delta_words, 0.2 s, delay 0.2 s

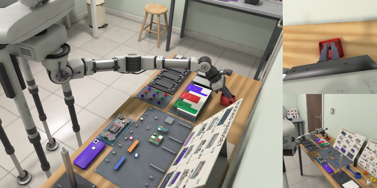R 485 830 968, 67 70 -22, -31 0 -95, 10. Base. Camera 870, 2 65 76, 100 -3 0

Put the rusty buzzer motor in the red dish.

R down 16 away 2 tipaway 0 close 10 B500500500
